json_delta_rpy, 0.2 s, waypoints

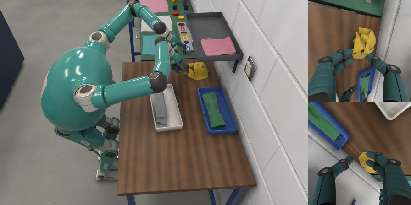R 579 51 125, 57 0 -82, -63 64 -44, 31, tips 0 -25 146, 12 24 147, -12 23 147. L 582 199 127, 57 -1 -82, 82 -2 57, 31, tips 0 24 146, 12 -24 147, -12 -24 147. Base. Camera 344 -1033 1045, 4 68 -74, 100 -6 -1

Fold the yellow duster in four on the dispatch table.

{"right": {"position": {"x": -0.5, "y": -0.2, "z": 0.6}, "thumb": {"thumb_x": 0.0, "thumb_y": 0.8, "thumb_z": -0.1}, "index": {"index_x": 0.0, "index_y": 0.1, "index_z": -0.1}, "middle": {"middle_x": 0.0, "middle_y": -1.3, "middle_z": -0.1}}, "left": {"position": {"x": -1.6, "y": 7.8, "z": -6.2}, "rotation": {"roll": 5.4, "pitch": 2.5, "yaw": -12.1}, "thumb": {"thumb_x": 0.0, "thumb_y": -0.3, "thumb_z": 0.0}, "index": {"index_x": 0.0, "index_y": -0.1, "index_z": -0.1}, "middle": {"middle_x": 0.0, "middle_y": 1.7, "middle_z": -0.2}}, "base": {"forward": 0.1, "left": 0.3, "turn_left": 0.0}}
